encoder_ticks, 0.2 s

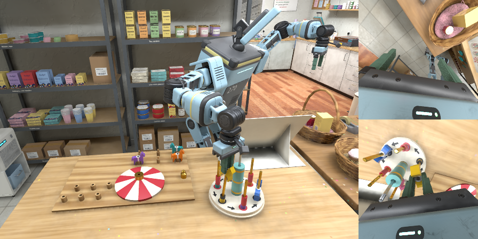R joints -47 101 67 77 -85 88 9, 449 -617 190, -1 0 -100, -20 -98 0, 18. L joints 8 124 25 102 123 -90 24, 421 418 380, 0 0 -100, 0 -100 0, 110. Torso joints 437. Base. Camera 808 -1224 727, -63 64 -44, 72 69 -2
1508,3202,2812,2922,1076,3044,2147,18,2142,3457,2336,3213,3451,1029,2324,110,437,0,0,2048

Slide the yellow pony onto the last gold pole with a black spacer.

1503,3201,2807,2926,1076,3034,2151,0,2142,3457,2336,3213,3451,1029,2324,110,437,0,0,2048
